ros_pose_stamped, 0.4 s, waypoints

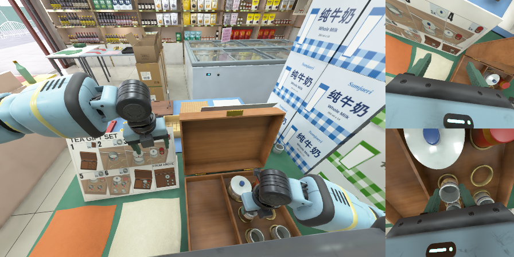R 295 -243 71, 1 0 -100, 1 -100 0, 45. L 463 102 279, 17 3 -98, 17 -99 0, 85. Base. Head -6 42. Camera 165 -8 631, 74 -7 -67, -10 -100 0
right_pose: {position: {x: 0.2952, y: -0.2431, z: 0.0710}, orientation: {x: 1.000, y: 0.003, z: 0.003, w: 0.001}}
right_gripper: {position: 0.0450}
left_pose: {position: {x: 0.4633, y: 0.1020, z: 0.2788}, orientation: {x: -0.993, y: -0.084, z: -0.087, w: 0.010}}
left_gripper: {position: 0.0849}
base: {forward: 0.0000, left: 0.0000, turn_left: 0.000}
head: {pan: -0.099, tilt: 0.740}

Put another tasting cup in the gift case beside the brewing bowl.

right_pose: {position: {x: 0.2942, y: -0.2410, z: 0.0661}, orientation: {x: 1.000, y: 0.004, z: 0.003, w: 0.000}}
right_gripper: {position: 0.0394}
left_pose: {position: {x: 0.4633, y: 0.1020, z: 0.2790}, orientation: {x: -0.993, y: -0.084, z: -0.087, w: 0.009}}
base: {forward: -0.0001, left: -0.0001, turn_left: 0.000}
